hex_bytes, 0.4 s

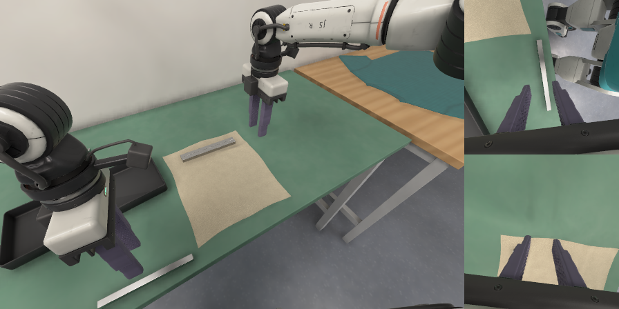R 75 370 446, 0 100 0, 45 0 -89, 40. L -173 366 95, 9 98 -19, 44 -21 -87, 40. Base. Camera 452, 0 74 67, 100 0 0

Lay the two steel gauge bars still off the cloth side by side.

800800800800800800AF480780C8A0800800800D18800800800
